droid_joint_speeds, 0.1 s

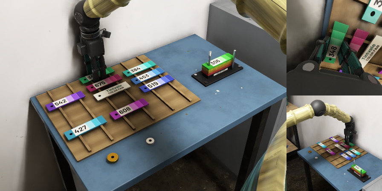R joints 105 24 26 58 -39 -55 111, 952 -369 814, 0 1 -100, -98 21 1, 35. Torso joints 661. Base. Camera 133 187 1500, 55 -53 -64, -71 -70 -3

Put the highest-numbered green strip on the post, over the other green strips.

[0.14, 0.03, -0.04, 0.12, 0.01, -0.02, 0.01, 0.76, 0.000, 0.000, 0.000, 0.00]
